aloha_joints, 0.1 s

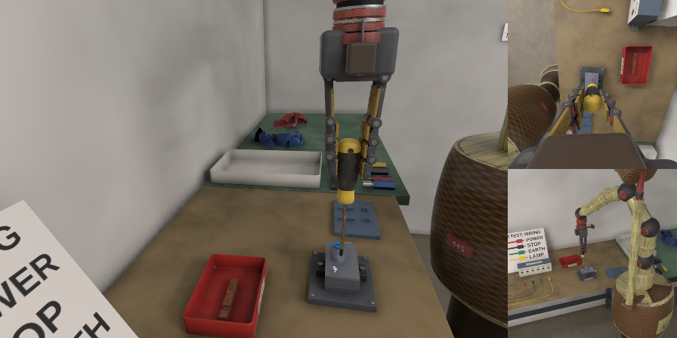R joints -6 -4 36 98 0 50 -61, 512 52 247, 0 -1 -100, 93 -38 0, 31. Torso joints 261. Camera 753 448 412, -22 -91 -36, -97 25 -4
[-0.108, -0.068, 0.626, 1.717, -0.005, 0.864, -1.070, 0.23, 0.261]

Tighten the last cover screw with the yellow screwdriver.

[-0.117, -0.057, 0.631, 1.716, -0.007, 0.848, -1.540, 0.01, 0.261]
